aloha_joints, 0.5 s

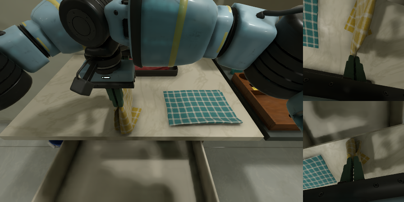R joints 139 -3 -88 78 100 -94 82, 487 94 941, 7 -1 -100, 1 100 -1, 4. L joints 130 11 -79 55 -91 104 -134, 642 93 940, -1 0 -100, -1 100 0, 2. Torso joints 299. Base. Head 0 45. Camera 228 0 1202, 71 0 -71, 0 -100 0
[2.278, 0.186, -1.383, 0.964, -1.588, 1.808, -2.347, 0.02, 2.422, -0.057, -1.537, 1.359, 1.753, -1.639, 1.434, 0.04, 0.299, 0.000, 0.000, 0.000, 0.000, 0.784]

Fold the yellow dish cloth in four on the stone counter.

[2.244, 0.107, -1.423, 0.920, -1.624, 1.778, -2.330, 0.03, 2.359, 0.059, -1.554, 1.517, 1.700, -1.564, 1.473, 0.04, 0.299, 0.000, 0.000, 0.000, 0.000, 0.784]
